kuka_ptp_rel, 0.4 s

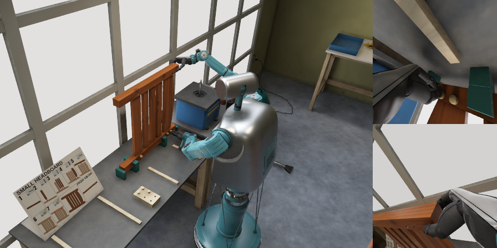R joints 90 50 -49 75 112 -56 43, 642 -215 542, 0 94 -34, 100 0 0, 38, tips 15 18 124, 20 71 126, 5 71 125. L joints 52 -16 -85 41 -40 -31 -28, 593 -164 72, 100 -2 1, 1 77 64, 0, tips 15 -43 123, 24 -48 125, 5 -48 124. Torso joints 242. Base. Camera -380 1364 1474, 40 -70 -59, -85 -53 6

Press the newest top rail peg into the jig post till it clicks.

R: PTP_REL {A1 -0.01, A2 -0.03, A3 0.01, A4 -0.09, A5 0.02, A6 -0.02, A7 -0.07}
R: GRIP(23.6)
L: PTP_REL {A1 0.28, A2 -0.70, A3 0.14, A4 -1.76, A5 -0.82, A6 0.92, A7 1.04}
L: SET_thumb({thumb_x 0.1, thumb_y -1.1, thumb_z -0.2})
L: SET_index({index_x -0.2, index_y -0.2, index_z -0.2})
L: SET_middle({middle_x -0.2, middle_y 0.5, middle_z 0.2})
